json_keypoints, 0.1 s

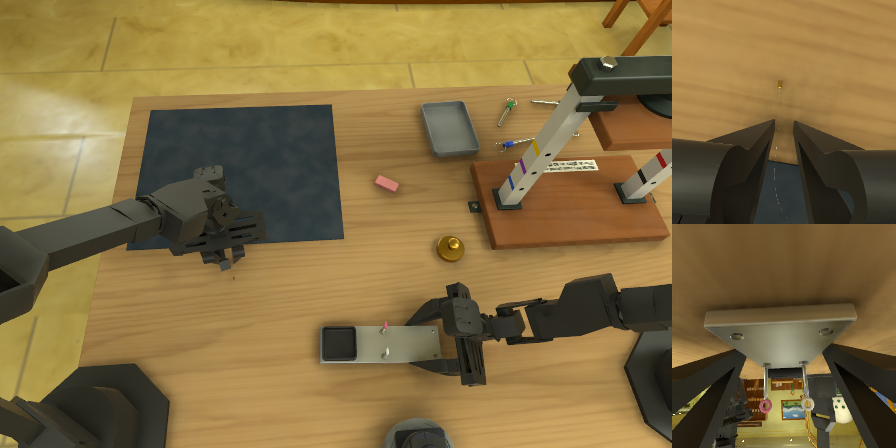R 163 -21 775, 3 77 -63, -100 4 0, 60. L 333 288 774, 0 4 -100, -16 99 4, 14. Camera 19 139 1472, 47 -6 -88, -7 -100 3
{"right": {"points": [158.6, -113.9, 850.9, 202.4, -22.7, 775.1, 122.9, -19.3, 775.2]}, "left": {"points": [333.4, 283.2, 894.3, 330.4, 304.8, 775.0, 336.1, 270.9, 773.7]}}

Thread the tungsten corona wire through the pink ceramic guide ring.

{"right": {"points": [158.7, -113.6, 851.1, 199.8, -22.3, 775.2, 125.3, -19.2, 775.3]}, "left": {"points": [334.0, 283.3, 892.5, 332.0, 305.2, 773.3, 337.6, 271.3, 771.9]}}
